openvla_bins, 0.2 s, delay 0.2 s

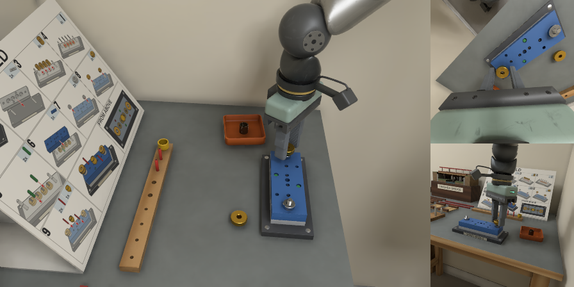R 133 5 719, 0 76 64, -64 49 -58, 34. Base. Camera 532, 0 -77 -64

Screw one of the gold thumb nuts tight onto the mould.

128 128 128 128 198 188 0 128 128 128
